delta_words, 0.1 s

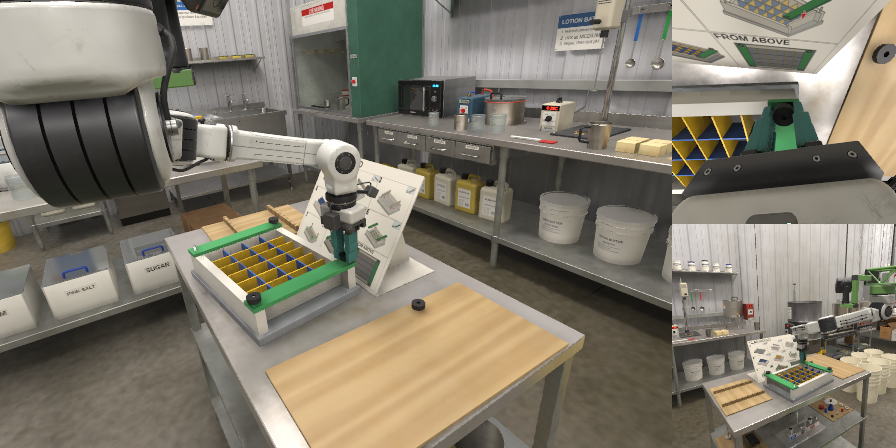R -8 419 797, 0 100 0, 73 0 -68, 28. Base. Camera 526, -3 39 92, 100 7 0

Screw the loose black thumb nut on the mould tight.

R right 1 away 1 cw 3 close 28 B500500500
